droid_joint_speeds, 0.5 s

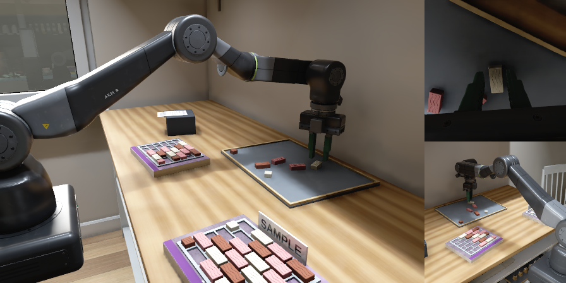R joints 1 74 23 0 82 -28, 811 -82 40, 0 0 -100, 44 -90 0, 28. Torso joints 394. Base. Camera 191 -702 370, 40 86 -32, 90 -43 -2

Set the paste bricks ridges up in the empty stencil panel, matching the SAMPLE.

[0.00, 0.03, 0.01, 0.00, -0.04, 0.00, 0.74, 0.000, 0.000, 0.000, 0.000]
